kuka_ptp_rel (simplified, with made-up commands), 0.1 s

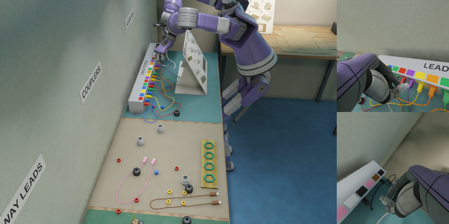R joints 134 21 -118 103 89 -101 157, 479 -137 165, -2 -1 -100, 15 -99 1, 8, tips 15 34 125, 24 57 125, 6 56 126, -10 43 56. L joints 142 35 -126 124 70 -90 139, 466 181 170, 2 2 -100, -62 -79 -3, 1, tips 14 -40 124, 25 -58 126, 8 -53 125, -10 -43 56. Torso joints 428. Base. Camera 266 1704 966, 8 -79 -60, -99 -10 -1

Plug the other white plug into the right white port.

R: PTP_REL {A1 -2.58, A2 -1.68, A3 -0.57, A4 -3.23, A5 -0.20, A6 0.71, A7 1.13}
R: GRIP(0.0)
L: PTP_REL {A1 -0.94, A2 0.25, A3 0.58, A4 -0.28, A5 -0.56, A6 -0.40, A7 -0.25}
L: GRIP(0.0)
